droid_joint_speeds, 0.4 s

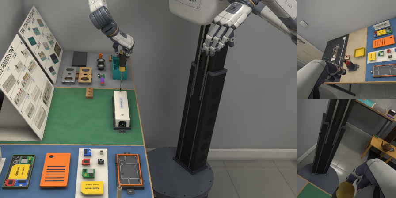R joints 78 22 -98 86 118 -88 -86, 407 -59 230, -12 -21 -97, -88 47 1, 15, tips 19 26 124, 18 67 125, 6 45 63, -10 43 56, -22 41 51. L joints -8 75 40 120 77 -90 19, 428 456 466, 0 0 -100, -100 0 0, 96, tips 15 12 123, 21 -106 124, 4 -106 125, -13 -107 122, -28 -104 102. Torso joints 879. Base. Camera 1273 1106 846, -58 -65 -49, -78 62 10

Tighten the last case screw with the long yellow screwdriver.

[-0.03, 0.67, -0.02, 0.61, -0.15, 1.21, 1.46, 0.99, 0.000, 0.000, 0.000, 0.000, 0.000, 0.000, 0.000, 0.000, 0.000, 0.000, 0.000, 0.000, 0.000, 0.000, 0.000, 0.00, -0.01, 0.01, -0.01, 0.00, -0.01, -0.01, 0.00, 0.000, 0.000, 0.000, 0.000, 0.000, 0.000, 0.000, 0.000, 0.000, 0.000, 0.000, 0.000, 0.000, 0.000, 0.000, -0.001, 0.000, 0.000, 0.000]
